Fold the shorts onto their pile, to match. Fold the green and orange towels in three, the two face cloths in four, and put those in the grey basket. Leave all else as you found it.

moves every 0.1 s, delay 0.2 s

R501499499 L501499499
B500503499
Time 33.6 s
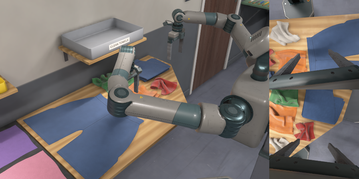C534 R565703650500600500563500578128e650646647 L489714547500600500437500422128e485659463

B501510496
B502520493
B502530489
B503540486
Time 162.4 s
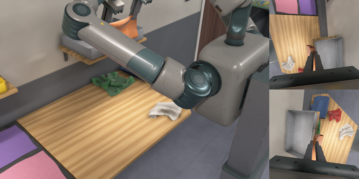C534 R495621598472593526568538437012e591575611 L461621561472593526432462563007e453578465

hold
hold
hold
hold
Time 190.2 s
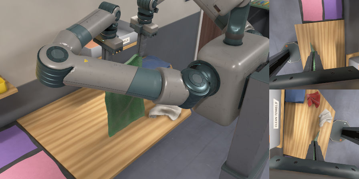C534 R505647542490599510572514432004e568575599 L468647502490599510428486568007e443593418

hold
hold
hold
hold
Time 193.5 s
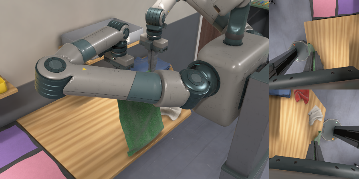C534 R518663530498600503573503432004e563583599 L481663490498600503427497568007e442600414

R476528522504500505500 L477528522504500505500e495515510
R477530521504501505500 L477530521504500505500
R477531521504500505500 L478530521504500505500
R478530521504500505500 L478530521504500504500
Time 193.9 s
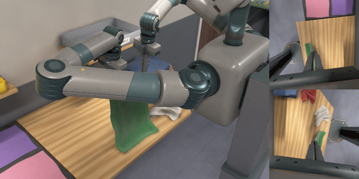C534 R509671539493599507573510432004e562588601 L471671499492599507427490568007e441604417

R478530521504500504500 L478530521504500504500
R478530521504500505500 L478530521504500504500
R478530521504500505500e493518500 L478531520504500505500
R478531521504500505500 L477530520504500505500
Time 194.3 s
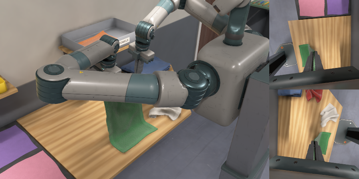C534 R501682546488599512572517433004e560595603 L464682506488599512428483567007e439610420

R478530521504500505500 L478530520504500505500
R478530521503500505500 L478530521504500504500
R478531521503500505500 L478530521504500504500
R478529521503500504500 L478530520504500504500e498516513
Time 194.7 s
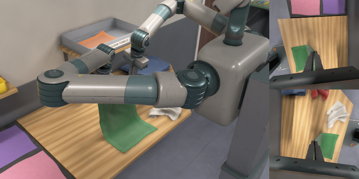C534 R493693553484597516571523434004e558601603 L456693513483597516429477567007e438617424

R482526518503500504500 L481525517504500504500
R486519513503500503500 L486519513503500504500
R493511508 L493510508
hold
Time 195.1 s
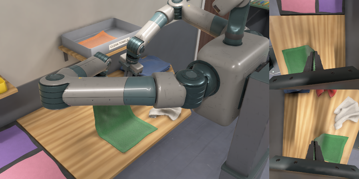C534 R485703560480596519570528435004e556609603 L448703521480596520430472566007e437622428

hold
R501499500
R501499500500500501500
hold
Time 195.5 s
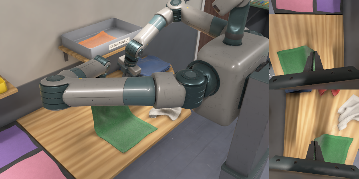C534 R483706563478595521570530435004e555611603 L446706523477595521431469565007e437624429

hold
hold
R502499500501500501500
hold
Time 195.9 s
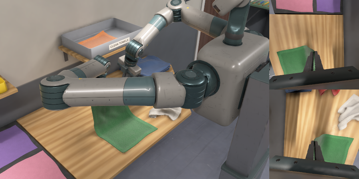C534 R483706563478595521570530435004e555611603 L446706523477595521431469565007e437624429

hold
L501499500
hold
hold
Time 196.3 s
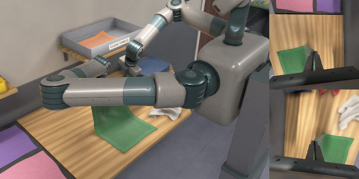C534 R483706563477595522569531435004e555611603 L446706523477595521431469565007e437624429

R498503504500500500500 L499503504
R495509508499500499500 L496509508499500499500
R492517514 L492517513
R490524517498500499500 L490524516498500498500
R491530516498500498500 L491530515498500498500
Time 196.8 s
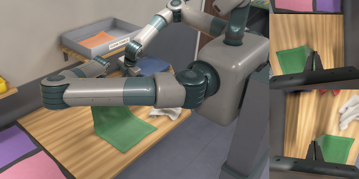C534 R482708564478595521570530435004e555612603 L445708524478595521430470565007e437624430

R494534512497500497500 L494534512497500497500
R497536507497500497500 L497536507497500496500
R500537504496500496500 L499537504496500495500
R502537501495500495500e495527495 L502536501496500495500e501516517
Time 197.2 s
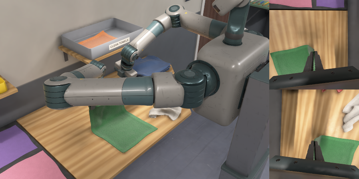C534 R479719569482597518571526434004e555620604 L442719529481597518429474566007e437629436

R505537498495500495500 L505537499495500494500
R510535494495500495500 L510534494495500495500
R515533489496500495500 L515533489495500495500
R518530486495500495500 L519530486496500495500
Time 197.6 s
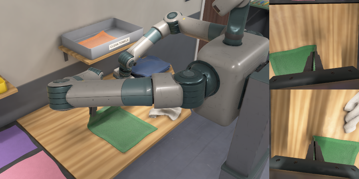C534 R479732569487598512572518433004e553628603 L442732529487598512428483567007e437635442

R520529484495500495500 L520529484496500495500
R521528484495500494500 L521528483496500495500
R521527484495500494500 L521527483495500495500
R519523485495500495500 L519522486496500495500
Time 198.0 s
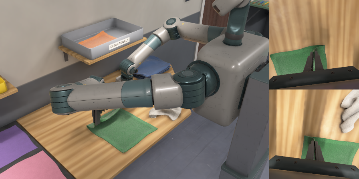C534 R484743565493599507573510432004e553636602 L447742525493600507427490568007e438641443

R516518487496500496500 L516517488496500496500
R513512490497500497500 L512511491497500497500
R510508493498500497500 L509507493498500498500
L506504495
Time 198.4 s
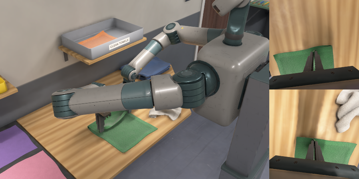C534 R490750560498600502573503432004e554643601 L453750520499600502427498568007e439646443

hold
hold
R502499499
hold
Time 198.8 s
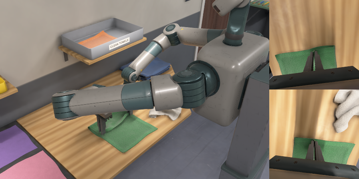C534 R492752558500600501573500432004e554645601 L455752518500600501427500568007e439647443

hold
hold
hold
R501499499
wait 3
R503499498500500500512 L503499498500500500509
R506499496500500500532 L506499496500500500529e500498502
R509498493 L509498493
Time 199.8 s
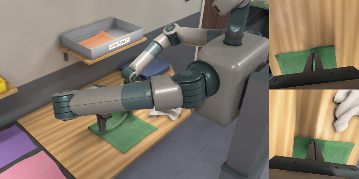C534 R492752558500600501573500432004e554645601 L455752518500600501427500568007e439647443

R511497492500500500536 L511496492500500500504
R510495493 L510494492
R508493494 L508493494
L505494497
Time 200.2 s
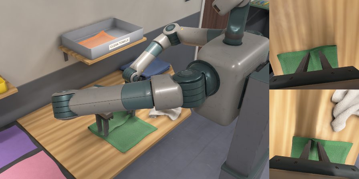C534 R493752556500600501573500432040e554645601 L456752516500600501427500568040e439646442

hold
hold
hold
R507493497500502501500 L506493495
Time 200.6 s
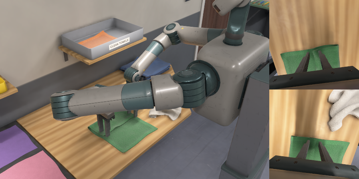C534 R495750554500600501573500432040e554644601 L458750515500600501427500568040e439645440

R514487491500504501500 L513487489500500501500
R526481483501507502500 L523481480501500502500
R535480475501509502500e503486506 L531480472
R542486470501508502500e502491504 L537485467501500502500
R544493467501506501500e500500500 L539492465
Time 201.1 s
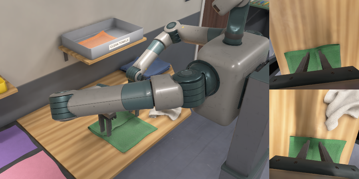C534 R498747552499600501570501429040e555641603 L461747512499600501427499568040e438644437

R544500466e498509496 L540500465501500501500
R543505465501502500503e496514494 L540504467
R541510466e494517491 L539510468500500501500
R537515469501500501500 L535515472500500501500
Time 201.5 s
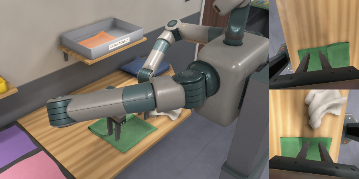C534 R512744541497600503565504424040e556640603 L473743500497600503427496568040e439644429

R526521479 L524521480
R514525489 L513525489
R505524497 L504524497
R502518499 L501519500
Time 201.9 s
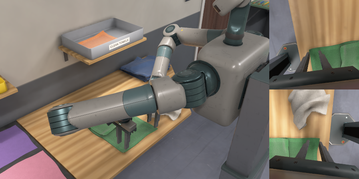C534 R524748530496600504564506423043e553647600 L484748490496600503427495568040e440650424

R501510501
R502504500
L502501500500500500503
hold
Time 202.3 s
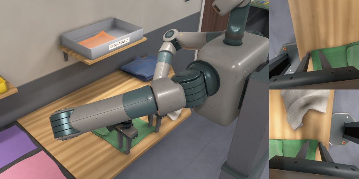C534 R525755529496600504564505423043e554653599 L485755489496600503427495568040e441654425

hold
hold
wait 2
R500502501499500499493 L500501501500500500493
R499502502499500499487 L499501502500500500487
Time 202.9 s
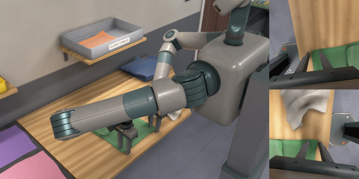C534 R525755529496600504564506424043e554653598 L485755489496600503427495568043e441654425

R499502503 L498502503
R499502503500500500493 L498502503500500499494
R498502504 L497502503
R498503504500500500495 L497502503500500499494
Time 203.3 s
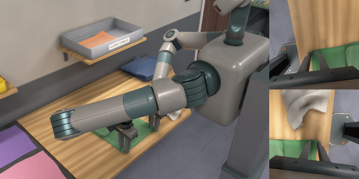C534 R524755530496600504564505423023e554652599 L485755489495600504427494568024e441654425

R498502505 L497502503
R498502505500500500494 L497502503499500500494e498497507
R498503505 L496502504
R498503505500500500494 L497502503499500500494
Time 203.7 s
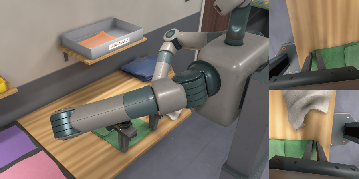C534 R523755531496600504564506423012e554652599 L484755490496600504427495568012e441653425

R497503505500500500494 L497502504500500500494
R497503505 L497503503
L497503503
R499503504
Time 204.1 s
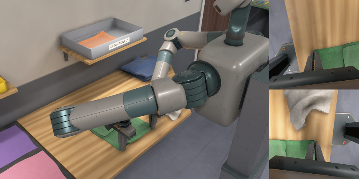C534 R523755532496600504564505424006e555652600 L483755491496600503427495568005e441652426

hold
hold
hold
R500496503 L499496501
R499488504500500499500e499488503 L498488502
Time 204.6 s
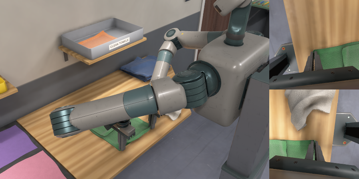C534 R522755532496600504564505424006e555651600 L482755492497600504427495568005e441652426

R496476505500500499490e498478505 L496476504499500500500
R494466506499499499500e499471507 L495465506
R491461509e501468509 L491461509
R487462513499498499500e503468510 L488462512499500499500
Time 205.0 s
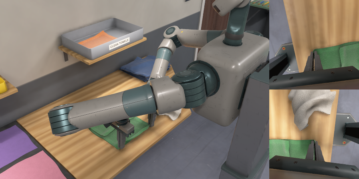C534 R521751534497600504564505424004e555648601 L481751493497600503427496568005e440650426

R482465516499498499500e504471509 L483465516
R479469519498497498500e505474508 L479469519498500498500
R476474521498497498500e505478507 L476473521498500498500
R474477523498497498500e505479507 L475477522498500498500
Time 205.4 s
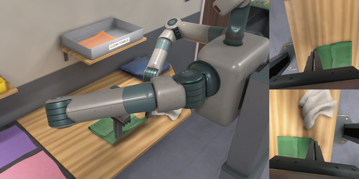C534 R516738538498600502566503425004e555638604 L476738497498600502427497568005e438642427

R472482525498496499500 L474481524498500498500
R471485526498496498500 L473485525
R470491527498496498500 L471490526498500498500
R470496527498496498500 L471496526
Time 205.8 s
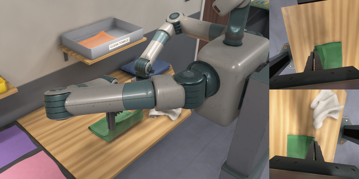C534 R507731546500600500569500428004e557630606 L468731505500600500427501568005e437636430

R469501527498496498500 L470501526498500498500
R469505527 L471505525498500498500e500501526
R470510526499498499500 L471509525e501504529
R472514525499499499500 L473514524499500499500e502508529
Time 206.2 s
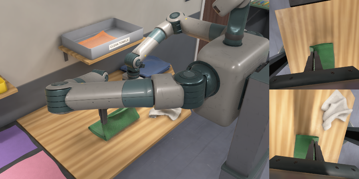C534 R497730556503600497572496431004e557630606 L457730514503600497427504568005e437634437

R475521523498499499500 L476521522499500499500e503514529
R477525521498500499500 L478526520499500499500
R481531517499500499500 L481530516499500499500
R485533514 L485533513
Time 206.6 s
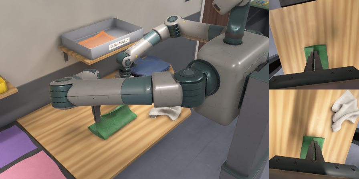C534 R487735564505600495573493432004e554634603 L448735522505600495427507568005e438636445

R490531509500500500500 L490531509
R495526506500500500500 L495526505
R498519503 L499519503500500501500
R500514501 L500513501
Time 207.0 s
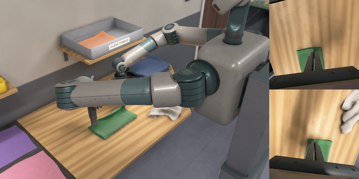C534 R481746569506600494573491432004e551643599 L443746527507600494427509568005e440643453

R501507500
L501503500
R502501500
hold
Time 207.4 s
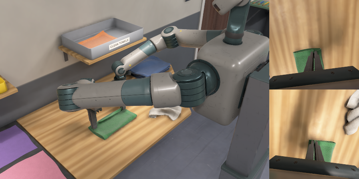C534 R481751570506600494573492432004e551647597 L443751527506600494427509568005e441647454

hold
hold
R499499502501500501511 L499498502501500501511
R496498504502500503535 L496498504503500503534
R492497507505500507500 L492497508506500506500
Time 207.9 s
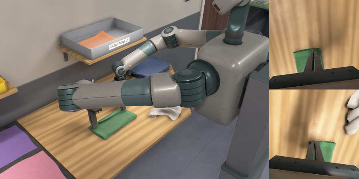C534 R481751570506600494573492432004e551647597 L443751528506600494427509568005e441647454

R489495510508500510500 L489496510508500510503e498496495
R487494512510499512500 L487494512510499512500e497494493
R486493513511500512500 L486493512510500513500
R487493514510500511500 L486493513510500511500
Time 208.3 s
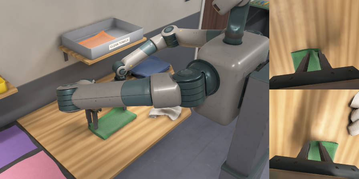C534 R479751572500600499573499431039e551646598 L440751530500600500427501568040e440646453

R487491512509500510500 L487491513509500510500
R491488510507500508500 L491488510507500508500
R495484505505500506503e500487502 L495484506505500506500
R499480503e501485503 L499480503
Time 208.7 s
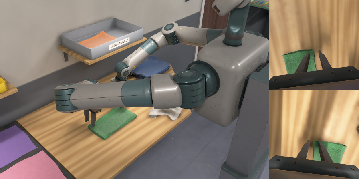C534 R474749576488599512572517433039e551642599 L435749534487599511428483567040e439645450

R501479501 L501479501
R502482500 L502482500
R502486500 L502486499
R501491500 L501491499
